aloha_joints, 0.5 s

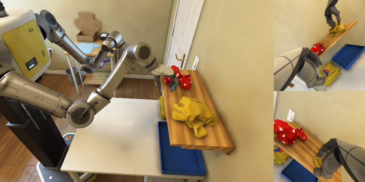R joints 54 12 -25 90 12 -92 35, 774 -72 1248, 13 1 -99, 99 8 13, 39, tips 14 23 134, 25 79 135, 7 79 135, -11 79 131. L joints 24 16 -13 125 14 -90 16, 633 191 1183, 25 -6 -96, -93 25 -26, 40, tips 14 -23 134, 25 -79 135, 7 -79 135, -11 -79 131. Torso joints 942. Base. Camera 643 -629 1697, -1 76 -65, 100 4 4
[0.416, 0.282, -0.226, 2.181, 0.239, -1.570, 0.278, 0.39, 0.014, -0.023, 0.134, 0.025, -0.079, 0.135, 0.007, -0.079, 0.135, -0.011, -0.079, 0.131, 0.946, 0.210, -0.429, 1.563, 0.217, -1.609, 0.616, 0.38, 0.014, 0.023, 0.134, 0.025, 0.079, 0.135, 0.007, 0.079, 0.135, -0.011, 0.079, 0.131, 0.942, 0.000, 0.000, 0.000]

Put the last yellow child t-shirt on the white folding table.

[0.417, 0.282, -0.225, 2.183, 0.241, -1.572, 0.278, 0.38, 0.014, -0.022, 0.134, 0.025, -0.078, 0.135, 0.007, -0.079, 0.135, -0.011, -0.079, 0.131, 1.095, 0.228, -0.493, 1.204, 0.344, -1.421, 0.615, 0.38, 0.014, 0.023, 0.134, 0.024, 0.078, 0.135, 0.007, 0.079, 0.135, -0.011, 0.079, 0.131, 0.942, 0.000, 0.000, 0.000]
